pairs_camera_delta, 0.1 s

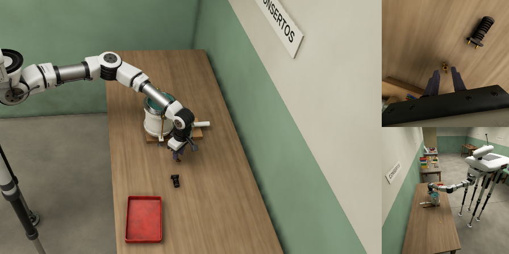R -54 118 1468, -12 67 73, -61 53 -59, 28. Base. Camera 1200, 13 -67 -73

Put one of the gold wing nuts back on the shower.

position x=-3 y=+13 z=+15 rotation rx=+0.4 ry=-0.6 rz=-0.1 | base forward=+0 left=+0 turn_left=+0.0
